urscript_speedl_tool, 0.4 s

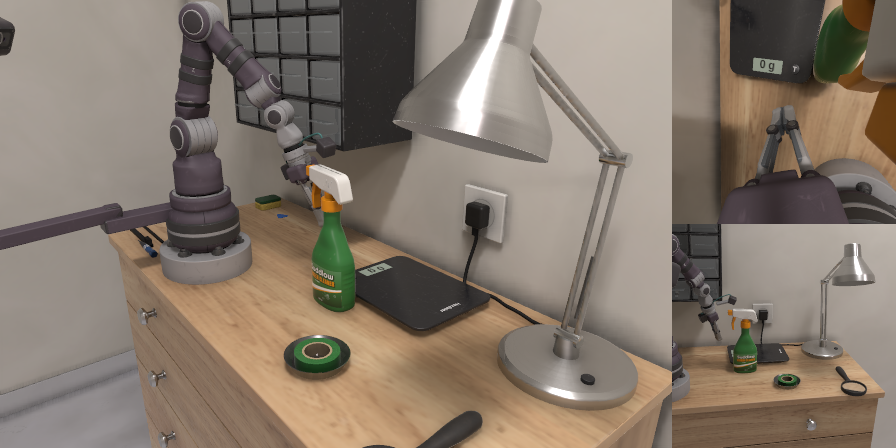R -27 305 871, 36 93 -6, -50 14 -85, 0. Camera 1142, -1 34 94, 100 2 0

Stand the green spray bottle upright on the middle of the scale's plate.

speedl(in_tool([0.027, 0.069, -0.158, -0.40, 0.30, 0.31]), a=5)
rq_move(116)
